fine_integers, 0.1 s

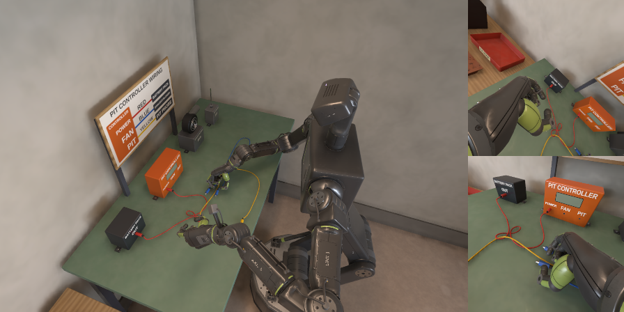R 464 -53 852, 2 50 -86, 100 -3 1, 12, tips 17 28 106, 18 66 108, 6 44 74, -10 40 66, -22 39 60. L 477 281 1080, 46 -75 -48, -74 -62 26, 12, tips 17 -28 106, 17 -66 108, 6 -44 74, -10 -40 66, -22 -39 59. Base. Camera 235 816 1963, 12 -70 -70, -98 -18 1
46416,-5328,85231,-19538,-19057,-5406,1237,1735,2761,10618,1751,6636,10793,649,4360,7398,-957,3991,6571,-2159,3916,5965,47654,28143,108010,21218,-8088,10607,1239,1723,-2759,10619,1724,-6646,10804,608,-4351,7416,-969,-4026,6590,-2150,-3855,5902,0,0,0

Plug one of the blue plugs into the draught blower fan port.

46329,-5367,83829,-19543,-19055,-5406,1282,1726,2756,10609,1700,6606,10786,649,4372,7402,-957,3991,6579,-2136,3885,5923,47640,28135,108020,21226,-8100,10614,1241,1718,-2750,10692,1692,-6643,10792,612,-4336,7376,-970,-4029,6605,-2131,-3856,5904,3,-18,-3
